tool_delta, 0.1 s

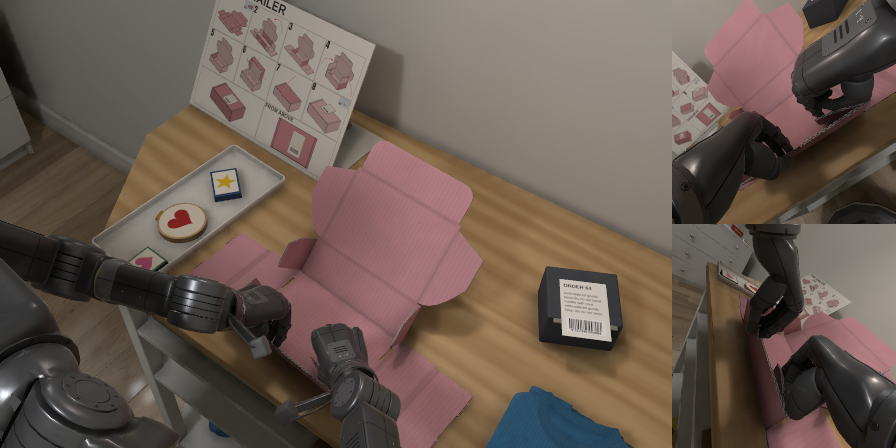R -28 1002 618, -9 94 33, -24 -34 91, 0, tips 21 44 80, 17 49 125, 7 43 75, -10 40 66, -22 39 60. L -114 990 650, 0 100 0, -68 0 -74, 0, tips 11 -39 124, 21 -52 124, 4 -52 125, -12 -50 119, -28 -50 109. Base. Camera 1047, -1 74 68, 100 1 0

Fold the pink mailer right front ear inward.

R496502486500500500500t501500500i500498500m500500500r500500500l500499500 L500499500500501500501t503470485i498513494m500504498r501506497l500500500 B500500500
